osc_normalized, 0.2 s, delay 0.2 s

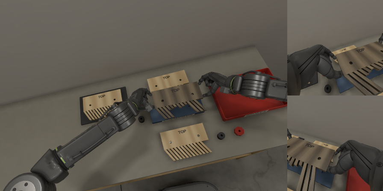R 553 -106 149, -2 54 -84, 100 -1 -2, 28, tips 11 11 104, 12 67 105, 5 37 62, -9 34 55, -18 33 50. L 550 99 149, 0 -54 -84, -100 -4 2, 28, tips 11 -12 104, 13 -67 105, 5 -37 62, -9 -34 55, -18 -33 50. Base. Camera 251 106 814, 44 3 -90, -17 -98 -11

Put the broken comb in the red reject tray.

[0.029, 0.004, -0.016, 0.000, 0.005, 0.000, 0.69, 0.007, 0.001, 0.001, 0.000, 0.000, 0.000, 0.000, 0.000, 0.000, 0.000, 0.000, 0.000, 0.000, 0.000, 0.000, 0.029, 0.004, -0.016, 0.000, 0.005, 0.000, 0.38, 0.000, 0.000, 0.000, 0.000, 0.000, 0.000, 0.000, 0.000, 0.000, 0.000, 0.000, 0.000, 0.000, 0.000, 0.000, 0.149, 0.020, 0.012]
